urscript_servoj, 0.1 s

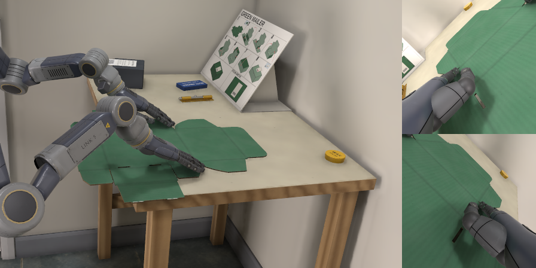R joints 51 42 -71 101 25 -74 25, 540 -194 780, 6 0 -100, 99 9 6, 44, tips 55 91 68, 27 146 94, 4 155 100, -17 144 98, -39 125 83. L joints 35 48 -70 93 27 -71 29, 564 98 780, 6 -1 -100, -96 26 -6, 44, tips 56 -91 68, 27 -146 94, 4 -155 100, -18 -146 97, -38 -123 85. Torso joints 467. Base. Camera 145 -1222 1389, 40 83 -40, 92 -39 9
servoj([0.8973, 0.7303, -1.2366, 1.7642, 0.4283, -1.2972, 0.4444]) # right
rq_move(137) # right
set_thumb([0.055, 0.091, 0.068]) # right
set_index([0.027, 0.146, 0.094]) # right
set_middle([0.004, 0.155, 0.100]) # right
set_ring([-0.017, 0.144, 0.098]) # right
set_little([-0.039, 0.125, 0.083]) # right
servoj([0.6095, 0.8383, -1.2223, 1.6191, 0.4786, -1.2335, 0.5055]) # left
rq_move(137) # left
set_thumb([0.056, -0.091, 0.068]) # left
set_index([0.027, -0.146, 0.094]) # left
set_middle([0.004, -0.155, 0.100]) # left
set_ring([-0.018, -0.146, 0.097]) # left
set_little([-0.038, -0.123, 0.085]) # left
set_torso([0.467])
set_base([0.000, 0.000, 0.0000])

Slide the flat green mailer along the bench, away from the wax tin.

servoj([0.8886, 0.7374, -1.2309, 1.7566, 0.4395, -1.3056, 0.4454]) # right
rq_move(140) # right
set_thumb([0.057, 0.091, 0.069]) # right
set_middle([0.004, 0.153, 0.102]) # right
set_ring([-0.016, 0.141, 0.102]) # right
set_little([-0.039, 0.125, 0.082]) # right
servoj([0.6017, 0.8452, -1.2183, 1.6061, 0.4911, -1.2380, 0.5013]) # left
rq_move(145) # left
set_thumb([0.055, -0.091, 0.068]) # left
set_middle([0.005, -0.148, 0.108]) # left
set_ring([-0.017, -0.144, 0.099]) # left
set_base([0.000, 0.000, -0.0002])
